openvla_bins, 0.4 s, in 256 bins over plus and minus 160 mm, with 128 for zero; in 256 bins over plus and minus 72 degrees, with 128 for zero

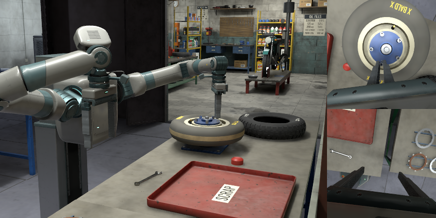R -199 94 1256, 0 98 20, -40 18 -90, 128. L 270 32 1966, 0 98 20, -6 -20 98, 12. Base. Camera 1354, 0 -98 -20

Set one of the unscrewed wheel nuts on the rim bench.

128 128 128 128 128 128 255 87 127 80 128 154 133 0 128 128 128
